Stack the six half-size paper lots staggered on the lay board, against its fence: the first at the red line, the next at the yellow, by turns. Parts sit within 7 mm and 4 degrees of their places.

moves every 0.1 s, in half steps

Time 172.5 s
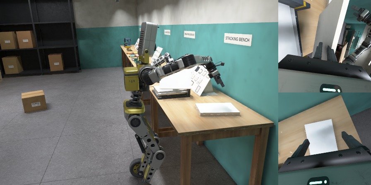C518 R654617647549586490494491401109e579561599 L581611759523558422493421439016e506616802

L439498585496494500500e457536486
L453500593496484500500e452516493
L463504598496476498500e446504495
L475512594496474498500e450500495
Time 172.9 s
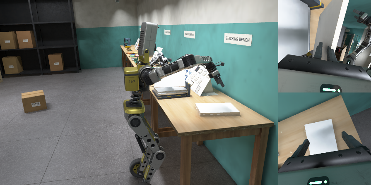C518 R654617647549586490494491401109e579561599 L569612778531558425499421438016e496620800

L485526585494474500500e460506492
L492548565492480500500e467514488
L496568542490488499500e467516486
L503586524488494499500e473522483
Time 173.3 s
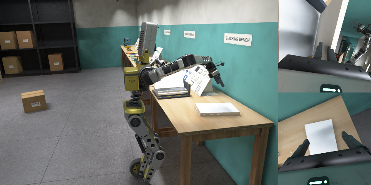C518 R654617647549586490494491401109e579561599 L567620791541556428507420441016e488622797

L509600512488496499500e487528483
L512598505488498499500e497528484
L514590503490500501500
L516574503494500500500
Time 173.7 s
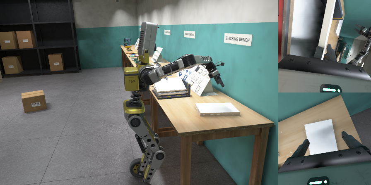C518 R654617647549586490494491401109e579561599 L569643794543549424507414449016e487628794

L514560503
L510542501500498500500
L506526500500498500500
L504512500
